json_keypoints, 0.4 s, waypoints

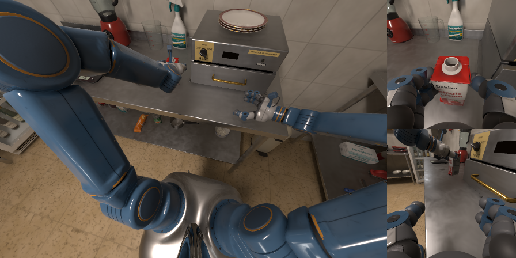R 457 -98 88, 33 92 -21, 94 -34 0, 85, tips 0 -55 116, 15 53 117, -15 53 117. L 578 256 128, 88 30 -38, 31 -95 -2, 47, tips 0 36 116, 16 -35 117, -15 -32 117. Camera 47 17 494, 51 13 -85, 25 -97 0
{"right": {"points": [416.9, -208.1, 112.6, 407.5, -79.8, 87.7, 506.5, -115.7, 87.9], "thumb": [0.0, -54.8, 116.1], "index": [15.4, 53.0, 117.2], "middle": [-15.2, 53.1, 117.2]}, "left": {"points": [472.7, 219.9, 173.5, 588.3, 223.8, 127.5, 567.5, 287.3, 128.8], "thumb": [0.0, 36.3, 115.8], "index": [15.7, -34.5, 117.1], "middle": [-15.0, -31.6, 116.8]}}

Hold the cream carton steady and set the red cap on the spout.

{"right": {"points": [416.8, -208.2, 112.6, 407.2, -79.8, 87.7, 506.7, -116.0, 87.9], "thumb": [0.0, -55.9, 115.9], "index": [15.4, 53.4, 117.1], "middle": [-15.2, 53.5, 117.2]}, "left": {"points": [441.4, 219.7, 174.5, 554.8, 230.6, 128.5, 538.4, 280.1, 129.7], "thumb": [0.0, 27.5, 113.3], "index": [14.8, -24.6, 114.2], "middle": [-14.0, -27.6, 115.8]}}
